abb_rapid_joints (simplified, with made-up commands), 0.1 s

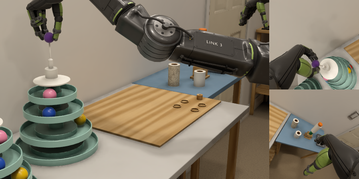R joints 94 63 -56 106 -103 98 -142, 477 -316 295, 0 0 -100, 100 0 0, 96, tips 15 -12 123, 21 106 124, 4 106 125, -13 107 122, -28 104 102. L joints 111 59 -64 44 66 -91 -2, 526 600 344, 0 -1 -100, -95 -30 0, 23, tips 16 -27 124, 24 -64 125, 7 -66 125, -10 -43 56, -22 -42 51. Torso joints 318. Base. Camera -483 1141 543, 73 -62 -30, -65 -76 1
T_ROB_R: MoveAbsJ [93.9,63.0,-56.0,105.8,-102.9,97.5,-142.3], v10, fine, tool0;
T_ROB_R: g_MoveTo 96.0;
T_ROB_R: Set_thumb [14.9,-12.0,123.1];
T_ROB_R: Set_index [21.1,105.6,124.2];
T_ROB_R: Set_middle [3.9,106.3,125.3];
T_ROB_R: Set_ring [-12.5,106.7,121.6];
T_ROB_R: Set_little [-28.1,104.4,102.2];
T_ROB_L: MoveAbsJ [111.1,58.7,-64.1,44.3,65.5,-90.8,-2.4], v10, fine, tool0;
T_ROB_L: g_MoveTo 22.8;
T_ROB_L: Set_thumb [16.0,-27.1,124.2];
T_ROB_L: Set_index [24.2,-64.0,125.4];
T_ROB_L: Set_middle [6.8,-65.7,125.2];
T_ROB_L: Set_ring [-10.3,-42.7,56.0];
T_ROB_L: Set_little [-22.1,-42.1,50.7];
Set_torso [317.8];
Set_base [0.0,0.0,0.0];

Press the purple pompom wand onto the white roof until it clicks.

T_ROB_L: MoveAbsJ [111.2,58.7,-64.1,44.3,65.5,-90.9,-2.4], v10, fine, tool0;
T_ROB_L: g_MoveTo 8.0;
T_ROB_L: Set_thumb [17.9,-43.8,119.3];
T_ROB_L: Set_index [23.0,-55.6,123.1];
T_ROB_L: Set_middle [6.3,-58.4,122.5];
T_ROB_L: Set_ring [-10.4,-43.0,55.9];
T_ROB_L: Set_little [-21.7,-42.1,50.6];
Set_base [0.1,0.1,0.0];
